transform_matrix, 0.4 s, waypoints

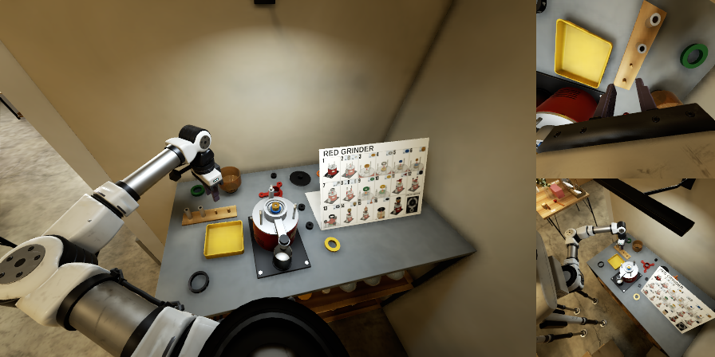R 680 229 133, -1 -1 -100, 64 77 -1, 35. Base. Head 4 44. Camera 252 5 632, 72 5 -69, 6 -100 0
matrix: -0.765 0.644 -0.006 0.680 0.644 0.765 -0.005 0.229 0.001 -0.008 -1.000 0.133; gripper: 0.035
base: 0.000 0.000 0.000
head: 0.065 0.761

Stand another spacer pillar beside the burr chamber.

matrix: -0.574 0.819 -0.011 0.679 0.819 0.574 0.005 0.286 0.010 -0.006 -1.000 0.091
